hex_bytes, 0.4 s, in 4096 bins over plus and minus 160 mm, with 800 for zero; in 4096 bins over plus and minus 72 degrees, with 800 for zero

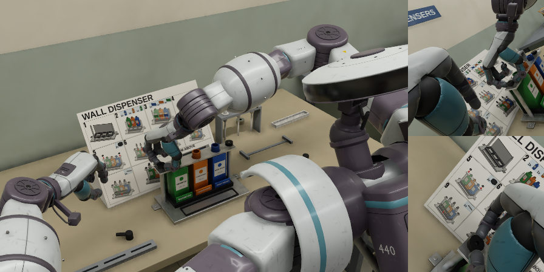R -135 734 1038, -2 100 1, -77 -2 64, 9, tips 24 36 133, 27 76 135, 9 54 84. L -272 657 854, 19 81 55, -27 58 -77, 4, tips 21 -41 153, 24 -76 155, 8 -54 93. Base. Camera 1671, -1 52 85, 100 2 0

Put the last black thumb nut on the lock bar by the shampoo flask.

8177937FA80A7DAD49FFF7FF81D7FD7F97EC7F68008187C7800800800800800800F69800800800800800800800800800800800800
